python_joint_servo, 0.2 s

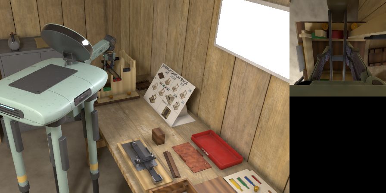R joints -45 106 84 53 92 97 -58, 882 234 166, 16 18 -97, 76 -64 0, 41. Torso joints 609. Base. Camera -869 -853 1051, 80 35 -48, 42 -91 4
arm.servo_j([-0.784, 1.855, 1.472, 0.932, 1.607, 1.690, -1.016])
arm.gripper.move(0.041)
torso.move(0.609)
base.move(0.000, 0.000, 0.000)

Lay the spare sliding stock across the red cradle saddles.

arm.servo_j([-0.784, 1.854, 1.473, 0.934, 1.608, 1.689, -1.017])
arm.gripper.move(0.052)
